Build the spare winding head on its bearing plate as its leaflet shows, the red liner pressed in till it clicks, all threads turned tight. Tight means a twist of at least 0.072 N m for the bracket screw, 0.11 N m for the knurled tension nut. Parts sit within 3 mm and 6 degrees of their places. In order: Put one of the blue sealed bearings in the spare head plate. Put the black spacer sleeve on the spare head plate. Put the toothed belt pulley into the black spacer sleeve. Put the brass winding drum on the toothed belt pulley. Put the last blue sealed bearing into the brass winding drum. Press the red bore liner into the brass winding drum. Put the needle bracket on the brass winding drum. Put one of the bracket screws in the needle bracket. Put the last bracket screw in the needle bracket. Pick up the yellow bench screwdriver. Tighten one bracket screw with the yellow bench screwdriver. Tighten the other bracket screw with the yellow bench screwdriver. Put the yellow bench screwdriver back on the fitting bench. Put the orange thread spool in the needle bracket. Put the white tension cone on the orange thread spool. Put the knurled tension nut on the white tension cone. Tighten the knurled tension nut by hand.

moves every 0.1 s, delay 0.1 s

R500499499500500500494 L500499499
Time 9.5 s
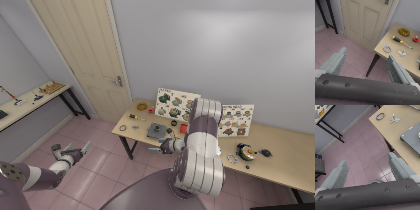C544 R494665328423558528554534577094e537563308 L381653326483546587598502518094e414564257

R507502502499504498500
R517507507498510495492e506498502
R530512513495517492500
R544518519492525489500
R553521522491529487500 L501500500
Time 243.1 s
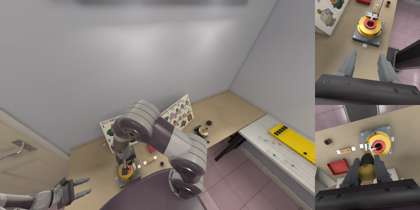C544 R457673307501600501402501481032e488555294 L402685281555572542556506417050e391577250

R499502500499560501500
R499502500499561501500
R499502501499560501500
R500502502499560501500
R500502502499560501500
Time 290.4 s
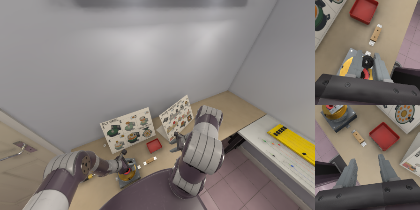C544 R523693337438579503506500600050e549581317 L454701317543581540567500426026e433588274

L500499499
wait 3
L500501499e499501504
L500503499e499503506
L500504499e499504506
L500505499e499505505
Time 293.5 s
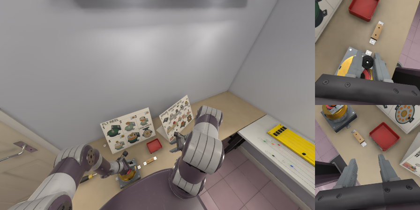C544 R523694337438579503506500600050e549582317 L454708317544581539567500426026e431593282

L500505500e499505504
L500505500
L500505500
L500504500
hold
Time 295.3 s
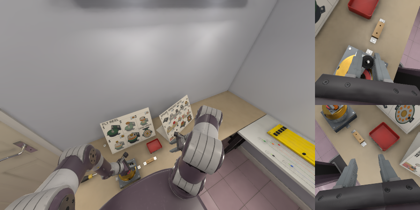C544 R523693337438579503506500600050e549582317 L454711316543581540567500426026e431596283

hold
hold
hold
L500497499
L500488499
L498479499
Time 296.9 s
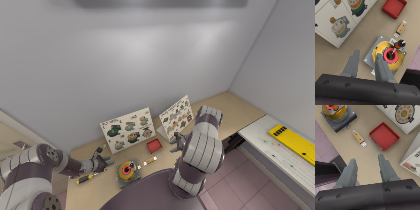C544 R523693337438579503506500600050e549582317 L412695318535581547580500441037e406582275

L449506517500491500500
L456515527500491501500
L466523535500492501500
L473527540500492501500
L476529541500492501500
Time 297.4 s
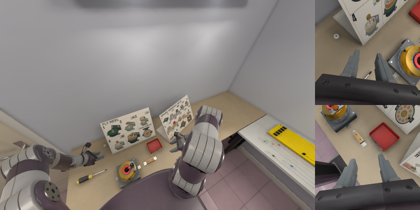C544 R523693337439579503506500600050e549582317 L392703333528581552588499453037e397595281

L477529541500492501500
L477529540501492501500
L477528541501492501500
L478528540501492501500
L480525536501493502500
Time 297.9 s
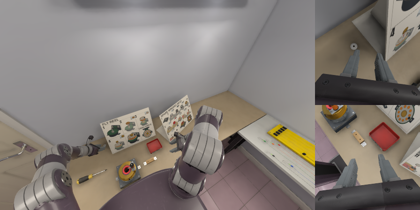C544 R523693337439579503506500600050e549581317 L380719355522581554594499465037e394616291

L485519526501495502500
L490511516501496501500
L496504507
L499501502
hold
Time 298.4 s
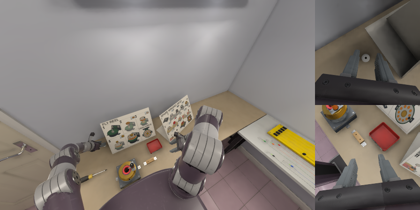C544 R523693337439579503506500600050e549581317 L376724363518581556595500470037e395627293

L500500499
L500502500
L501509502
L502516504
L502518505
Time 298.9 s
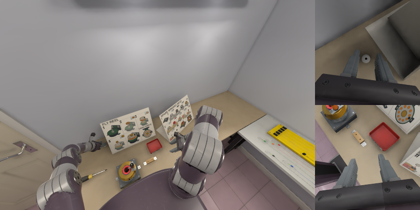C544 R523693337439579503506500600050e549581317 L376728364518581556595500470037e396632293

L501515504
L500508502
hold
L500499499
hold
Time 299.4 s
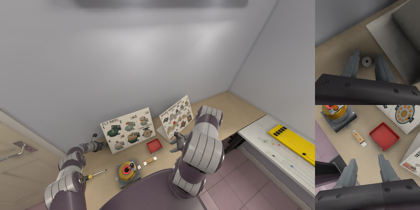C544 R523693337439579503506500600050e549581317 L376732365518581556595500470037e397638293

hold
L500501499
L500502499
L500503499
L500502499
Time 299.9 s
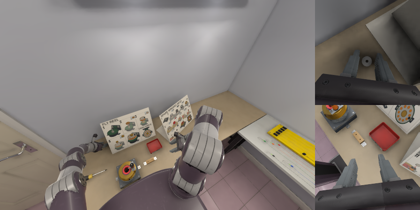C544 R523693337439579503506500600050e549582317 L376734365518581556595500470037e397640293

L501503499
L501502499
L500499499
hold
hold
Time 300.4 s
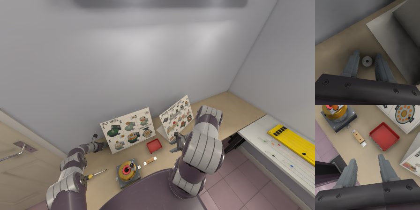C544 R523693337439579503506500600050e549582317 L376734365518581556595500470037e397641293

L501499499
hold
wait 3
L500499499500500500481
hold
hold
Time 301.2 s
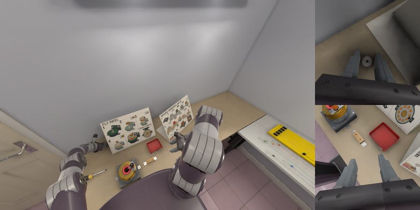C544 R523693337439579503506500600050e549582317 L376734365518581556595500470023e397640293

hold
L500499499500500500494
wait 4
L501498499
hold
hold
hold
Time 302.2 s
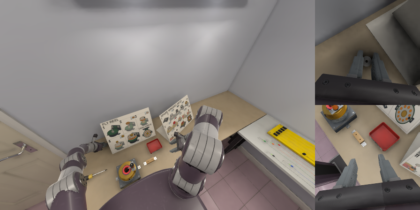C544 R523693337439579503506500600050e549582317 L376734365518581556595500470023e397640293

L501490498
L502479497
L505471489500502500500
L511469479500504500500
L517467468500506500500
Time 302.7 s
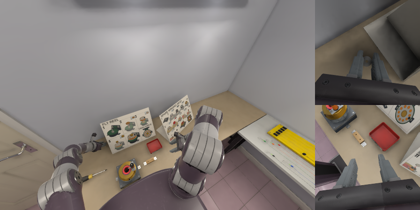C544 R523693337438579503506500600050e549582317 L378724361518581556595501468023e396625293

L521466461499507499500
L523466458499508499500
L524467458499508499500
L524467457500508499500
L523467458500508499500
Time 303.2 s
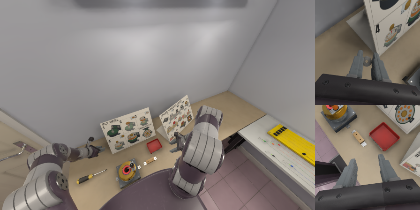C544 R523693337438579503505500600050e549582317 L389707341524581554590501457023e397600285

L523467458499508499500
L525468459499508498500
L532472462499509498500
L540479467499509499500
L548489477500509499500
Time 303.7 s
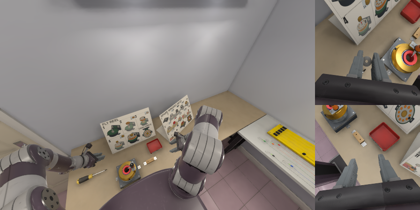C544 R523693337439579503505500600050e549582317 L404692321532581550584501446023e403581274

L554498486500509499500
L556504492500509499500
L557507494500509500500
L556507495500508500500
L555507495500508499500
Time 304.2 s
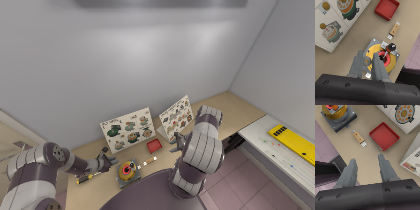C544 R523693337439579503506500600050e549582317 L433694317538581544575500434023e419581277

L554507495500508499500
L549507495501507499500
L534509496501505500500
L518511497
L507508499500501499500
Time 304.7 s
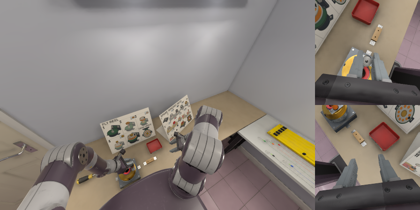C544 R523693337438579503506500600050e549582317 L453699316543581540568500427023e431585279

hold
hold
hold
L499502498
L499505498
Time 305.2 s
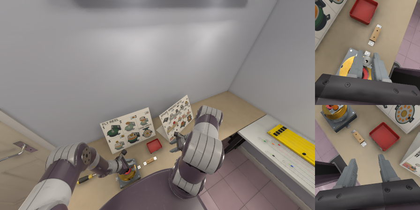C544 R523693337438579503506500600050e549582317 L454701316544581540568500426023e431586280

L499504499
hold
L499500499
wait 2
L500502499
L500504499
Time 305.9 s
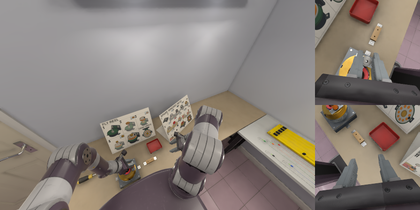C544 R523693337438579503506500600050e549582317 L454702316544581540568500426023e431588280

L499505499
L499504499
L500504499
L500505499
L500505499
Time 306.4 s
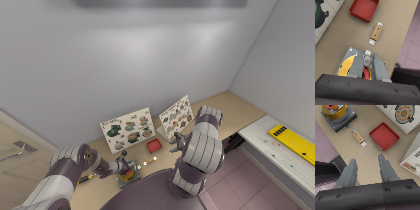C544 R523693337438579503506500600050e549582317 L454705316544581540568500426023e431591281

L499504499
L499504499
L499504499
L500499499
hold
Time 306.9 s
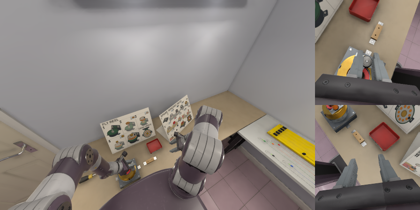C544 R523693337438579503506500600050e549582318 L453706316544580540568500426023e430592282

hold
hold
hold
hold
L499500499500500500511
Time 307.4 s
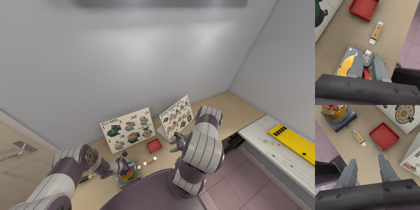C544 R523693337438579503506500600050e549582317 L454706316544581540568500426023e431592281

hold
hold
L500499499
R501499499500499500500 L500498499
R510499498500495498500 L499491498
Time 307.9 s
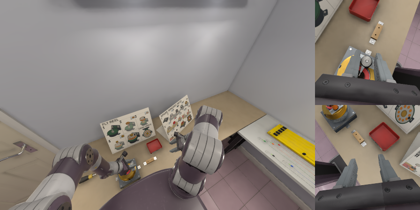C544 R523693337438579503505500600050e549582317 L454706316543581540568500426034e431592281

R521500497500489496495 L496484497
R536500497501480494500 L487483492
R549501496501474492494 L475486487
R556501496502470490500 L465490482
R558501497503469489496e516499510 L459493480e481495492
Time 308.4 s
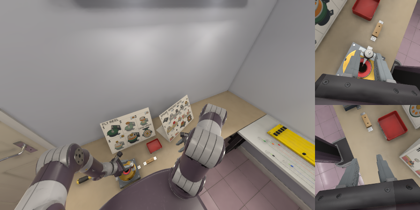C544 R543694336449585484470499595042e556582320 L444699311543581540568500426034e423584277

R559500498504468489500 L457494478
R559500498505468490497 L456494477
R559502500506468491500 L459495478
R559505505507468491500 L463495480500500500500
R555511513508468492500 L472496485
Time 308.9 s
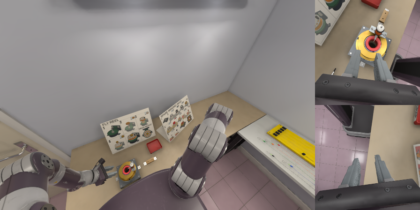C544 R574696336476593473423499564035e564585323 L423697300544581540568500426034e407583268

R551517521509467493500 L482498490
R545523528509468494500 L491499495
R540527533509470495500e512529515 L497500498
R536529535509471496500e512530516
R535528536510472497500e512534512 Le497499504
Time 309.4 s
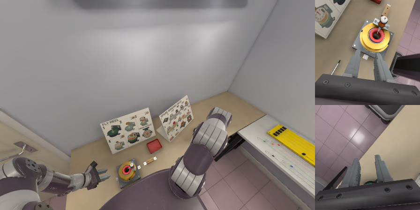C544 R597708350496598480401499514035e571598329 L418696298543581540568500426034e403582265

R534528536510471498500
R534527536510471499500
R532527534510472500500
R530525531509475501500
R523519524507480501500
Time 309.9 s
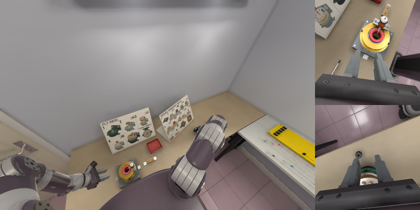C544 R614723368500600495406498466035e577620332 L418695298543581540568500426034e402581266

R515512516506486500500
R508505509
hold
R500499500
hold
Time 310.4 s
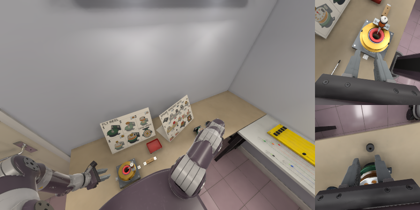C544 R618726373500600500411500454035e579629332 L418695298543581540568500426034e402581266

R500500498
R500505495
R499511490
R498517487
R498519487
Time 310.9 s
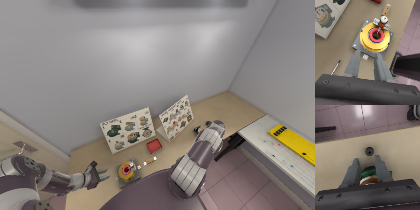C544 R618731370500600500411500454035e579631331 L418695298543581540568500426034e402581266

R499517491500499500500
R500513495
R500507498
hold
hold
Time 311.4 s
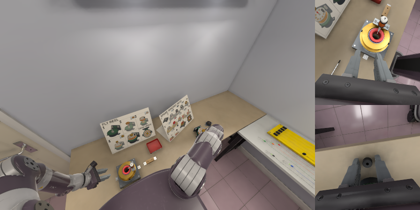C544 R617737368500600500411500454035e579636330 L418695298543581540568500426034e402581266

R499498499500500500465
hold
R500499499
hold
hold
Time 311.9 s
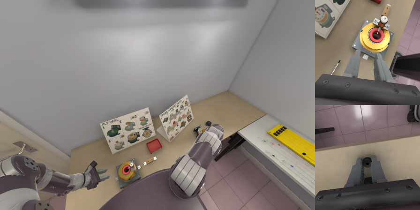C544 R618737368500600500411500454021e579636330 L418695298543581540568500426034e402581266

hold
R499489499
R497479498500499500500
R486473495500493500500
R472474490500485500500
R458476485500478500500
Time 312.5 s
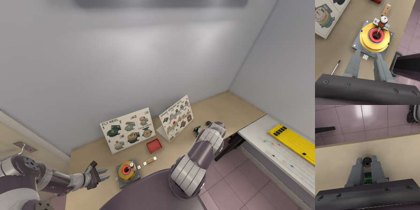C544 R614729366501600500415501448021e577621330 L418695298543581540568500426034e402581266

R450479482499473501500
R448480481499472501500
R448481481499472501500
R447481482499471501500
R447481482499471501500
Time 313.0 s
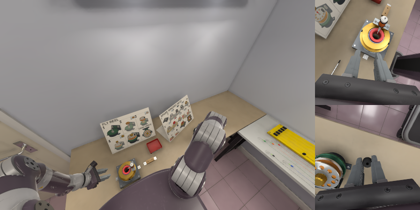C544 R589719358501600500448501414021e565599330 L418696298543581540568500426034e402581266

R447481481499471500500
R447481481500471500500
R447481481500471501500
R447481482499472501500
R447481482499471501500
